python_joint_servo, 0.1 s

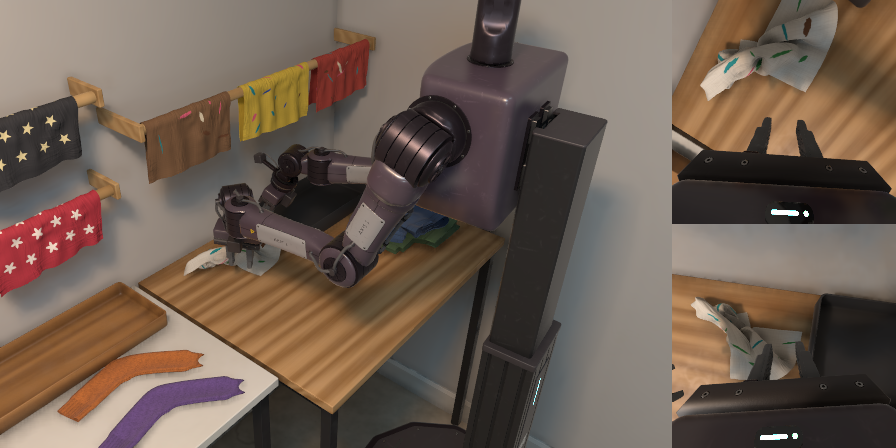R joints 22 -7 -19 67 9 -64 1, 637 -54 903, 43 7 -90, 18 -98 0, 32. L joints 20 -3 -1 70 -37 -80 -26, 568 124 881, 13 -14 -98, -89 -44 -6, 35. Torso joints 879. Base. Camera -330 1049 1822, 47 -70 -54, -82 -57 3
right.servo_j([0.390, -0.126, -0.324, 1.162, 0.155, -1.114, 0.011])
right.gripper.move(0.032)
left.servo_j([0.351, -0.047, -0.016, 1.223, -0.640, -1.399, -0.446])
left.gripper.move(0.035)
torso.move(0.879)
base.move(0.000, 0.000, 0.000)

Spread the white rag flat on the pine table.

right.servo_j([0.416, -0.134, -0.332, 1.088, 0.182, -1.064, 0.047])
left.servo_j([0.393, -0.050, -0.036, 1.132, -0.673, -1.360, -0.506])
